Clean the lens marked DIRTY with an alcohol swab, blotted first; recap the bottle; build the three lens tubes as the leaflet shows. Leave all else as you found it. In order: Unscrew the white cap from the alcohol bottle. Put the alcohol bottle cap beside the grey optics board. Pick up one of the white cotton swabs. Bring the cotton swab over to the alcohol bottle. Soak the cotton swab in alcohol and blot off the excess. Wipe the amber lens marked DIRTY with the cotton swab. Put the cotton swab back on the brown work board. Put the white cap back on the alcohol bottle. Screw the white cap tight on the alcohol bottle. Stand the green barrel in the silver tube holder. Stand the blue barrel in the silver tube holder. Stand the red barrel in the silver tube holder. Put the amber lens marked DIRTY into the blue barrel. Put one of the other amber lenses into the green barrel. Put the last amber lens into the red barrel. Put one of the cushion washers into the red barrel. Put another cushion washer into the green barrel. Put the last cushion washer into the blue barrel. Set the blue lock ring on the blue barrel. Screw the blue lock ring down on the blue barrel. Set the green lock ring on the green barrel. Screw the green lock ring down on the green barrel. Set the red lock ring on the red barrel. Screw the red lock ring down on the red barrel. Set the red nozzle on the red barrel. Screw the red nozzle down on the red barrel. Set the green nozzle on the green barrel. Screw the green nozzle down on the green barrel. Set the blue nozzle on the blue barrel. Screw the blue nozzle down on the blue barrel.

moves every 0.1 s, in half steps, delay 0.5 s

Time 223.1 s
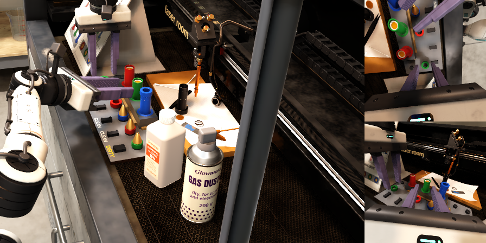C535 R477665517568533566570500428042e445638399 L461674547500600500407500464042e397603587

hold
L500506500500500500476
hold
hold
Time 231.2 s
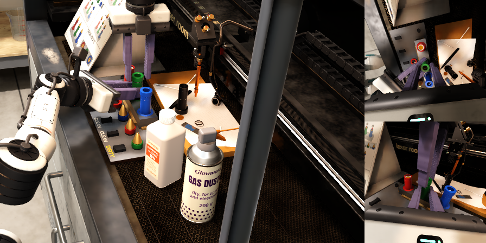C535 R487670525568533566569500428024e443638406 L484661523500600500592500540036e426596571

L500500500500384500500
L500500500500386500500
L500500500500386500500
L500500500500384500500e499488498
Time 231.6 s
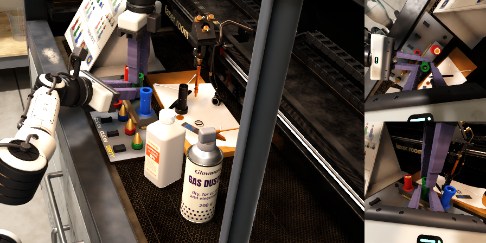C535 R487670525568533566570500428024e444638406 L484661523500600500538500592036e426595571

L500500500500386500500
L500500500500402500500
L500500500500422500482
L500500500500456500500
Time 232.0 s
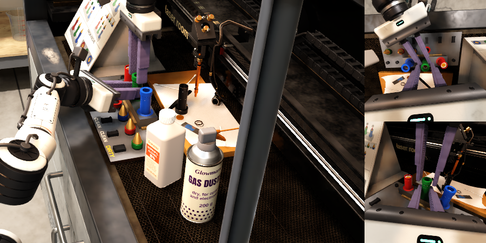C535 R487670525568533566570500428024e443638406 L484661523500600500444500583036e426594571

L500500500500486500500
hold
hold
hold
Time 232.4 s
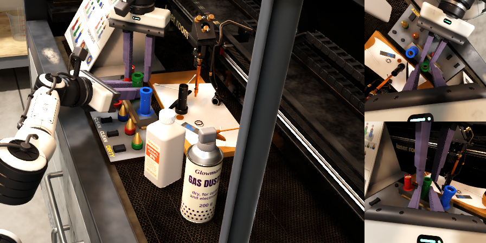C535 R487670525568533566570500428024e443638406 L484661523500600500402500519036e426593571

hold
hold
L500500500500532500500
L500500500500566500500
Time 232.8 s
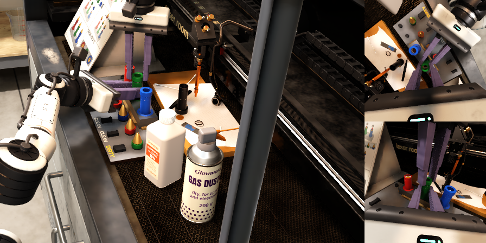C535 R487670525568533566570500428024e443638406 L484661523500600500400500507027e426593571

L500498500500590500500
L500498500500606500500e500500500
L500500500500614500500
L500500500500616500500
L500500500500616500500
L500500500502614499500e500500500
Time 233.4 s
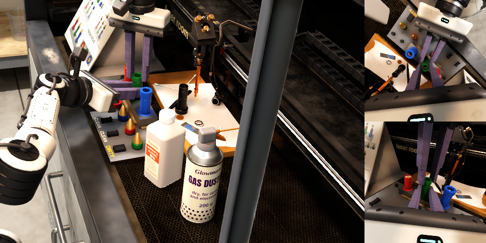C535 R487670525568533566569500428024e443638406 L484661523500600500405500531027e426593571

L500500500502614499500
L500500500502616499500
L499500503500616500500
L499500503500616500500
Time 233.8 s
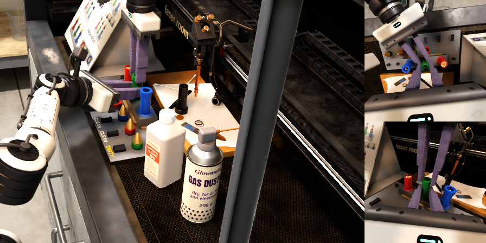C535 R487670525568532566569500428024e443638406 L484661523500600499469500595027e426594571

L501500502502616499500e498498501
L501500502502614499500
L501500502502614499500
L501500502502616499500
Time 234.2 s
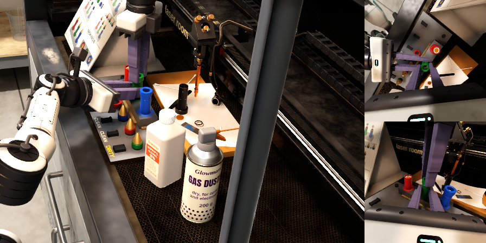C535 R487670525568532566570500428024e443639406 L484661523500600500553500585027e426595571

L500500500502616499500
L500500500500616500500e498498501
L500500500500616500500
L500500500500614500500
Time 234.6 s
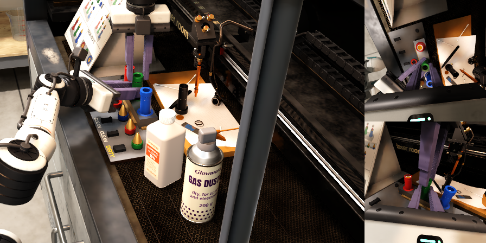C535 R487670525568532566570500428024e443638406 L484661523500600499597500524027e426596571

L500500500500614500500
L500498500500612500500
L500498500500598500500e500498500
L501500502499578498510
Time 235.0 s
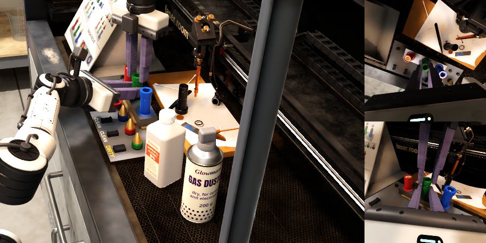C535 R487670525568532566570500428024e443638406 L484661523500600500581500441027e427597571

L500500500499546498509
hold
hold
L500500500500494500500
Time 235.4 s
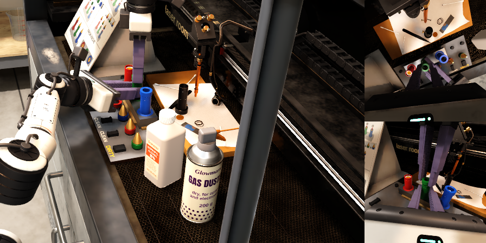C535 R487670525568533566569500428024e444638406 L484661523500600500498500400027e427598571

L500500500500468500500
L500500500500438500500
L500500500500410500500
L500500500501392502500e503490496
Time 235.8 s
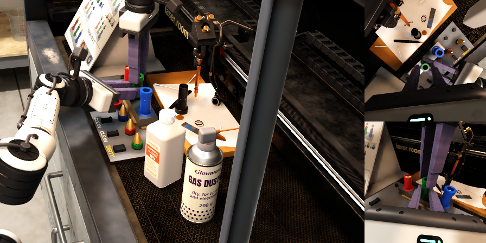C535 R487670525568532566569500428024e443638406 L484661523500600499470500405036e426598572

L500500500501386502500
L502500499500386500500
L500500500499386498500
L500500500500384500500
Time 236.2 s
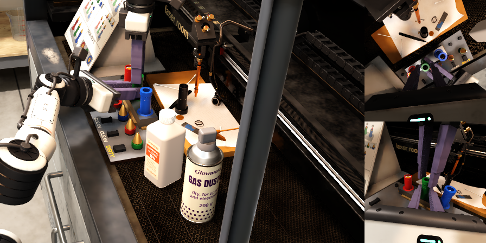C535 R487670525568532566569500428024e443638406 L484661523500600500503500400036e426598572

L500500500500384500500e496494502
L500500500500384500500
L500498500500384500500
L500500500498386501500
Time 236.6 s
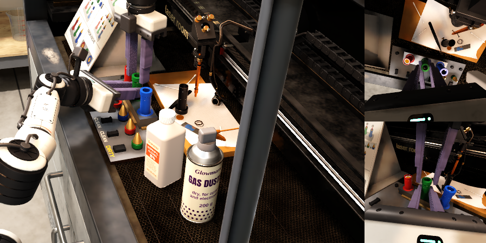C535 R487670525568533566569500428024e443638406 L484661523500600500577500437036e427597571

L500500500499386498500e496494502
L498500501500384500500
L500500500500384500500
L500502500500384500500e501490497
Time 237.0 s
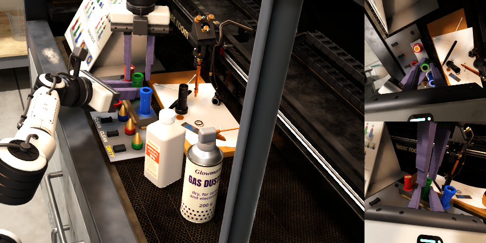C535 R487670525568532566570500428024e443638406 L484661523500600500598500520036e427596571

L500500500500386500500
L500498500500386500500
L500500500500384500500
L500500500500384500500
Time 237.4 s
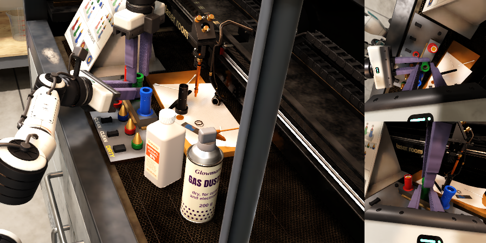C535 R487670525568533566570500428024e443638406 L484661523500600500548500588036e426595571

L500500500500386500500e499490498
L500500500500388500500
L500500500500402500500
L500500500500422500482
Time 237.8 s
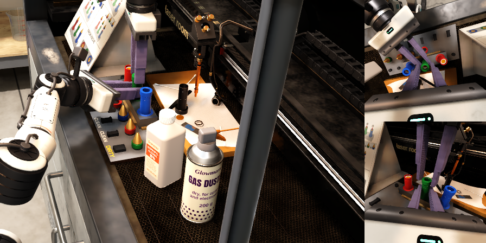C535 R487670525568533566570500428024e443638406 L484661523500600500464500593036e426594571

L500500500500456500500
L500500500500486500500
L500500500500498500500
hold
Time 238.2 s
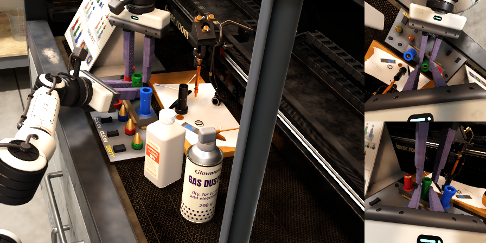C535 R487670525568532566570500428024e444638406 L484661523500600500406500534036e426593571

hold
hold
hold
L500500500500532500500
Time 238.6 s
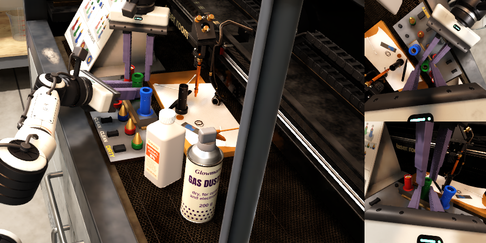C535 R487670525568533566570500428024e444638406 L484661523500600500400500507029e426593571

L500500500500566500500
L500500500500590500500
L500500500500606500500e500500500
L500500500500614500500
L500500500502616499500
L500500500502616499500
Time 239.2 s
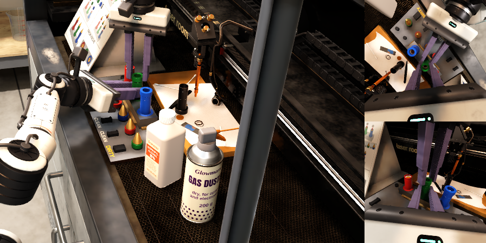C535 R487670525568532566570500428024e443638406 L484661523500600500403500523027e426593571

L500500500500616500500
L501500502500614500500e500500500
L501500502500614500500
L500500500502616499500
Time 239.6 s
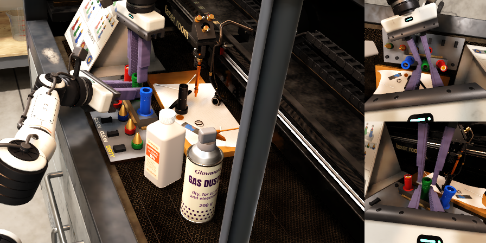C535 R487670525568532566569500428024e443638406 L484661523500600500449500586027e426594571

L498500501502616499500
L500500500500616500500e500500500
L501500502500614500500
L501500502500614500500
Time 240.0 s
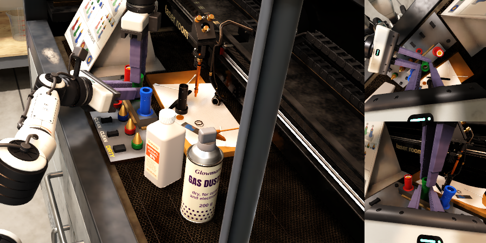C535 R487670525568532566570500428024e443638406 L484661523500600500533500594027e426595571

L500500500502616499500
L500500500502616499500
L500500500500616500500e500498500
L500500500500616500500
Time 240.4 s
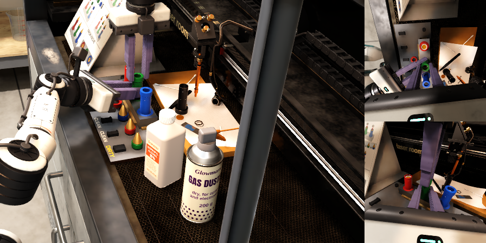C535 R487670525568532566570500428024e443638406 L484661523500600500594500534027e426596571

L500500500500614500500
L500500500500614500500
L500500500500612500500
L500500500500600500500e498498501
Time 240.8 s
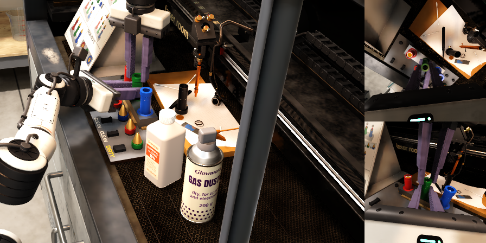C535 R487670525568532566569500428024e444638406 L484661523500600500587500450027e427597571

L500500500502578499510
L500500500502544499509
L500500500500516500500
hold
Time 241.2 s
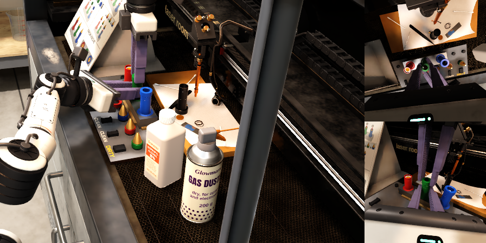C535 R487670525568533566569500428024e443638406 L484661523500600500518500402027e427598571

hold
hold
L500500500500494500500
L500500500500468500500
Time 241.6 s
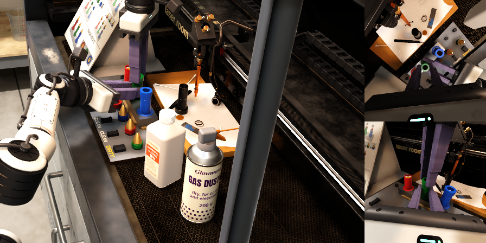C535 R487670525568532566569500428024e443638406 L484661523500600500470500405027e427598571

L500500500500438500500
L500500500500410500500
L500500500500392500500
L500500500500386500500e498494501
